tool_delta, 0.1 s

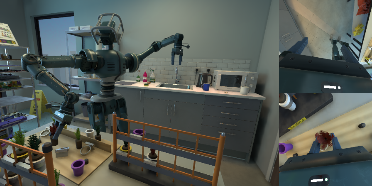R -428 376 638, -31 86 -41, -79 1 62, 34. L 317 -3 1199, 0 100 0, -70 0 -71, 110. Base. Camera 482, 1 22 98, 100 -3 0

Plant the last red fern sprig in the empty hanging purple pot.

R499458466502501498497 L500500500 B500500500
